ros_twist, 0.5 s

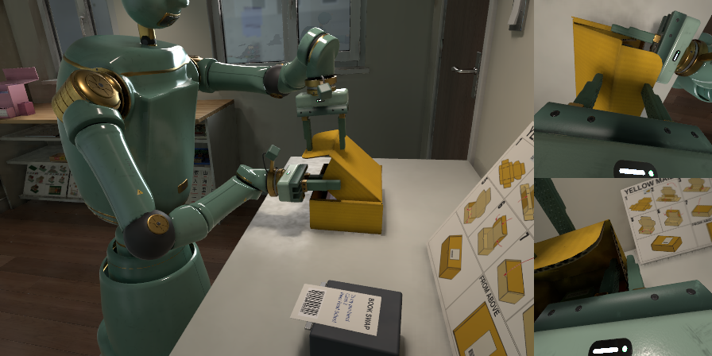R 606 -112 116, 100 -5 6, -5 -100 -5, 14. L 577 -53 186, 7 -1 -100, -100 2 -7, 65. Base. Camera 673 -885 440, -26 89 -37, 96 26 -6

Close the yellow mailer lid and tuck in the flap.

right_twist: {linear: {x: -0.108, y: 0.002, z: -0.006}, angular: {x: 0.00, y: 0.02, z: 0.00}}
right_gripper: {position: 0.042}
left_twist: {linear: {x: 0.000, y: 0.000, z: 0.000}, angular: {x: 0.00, y: 0.00, z: 0.00}}
left_gripper: {position: 0.065}
cmd_vel: {linear: {x: 0.000, y: 0.000}, angular: {z: 0.000}}
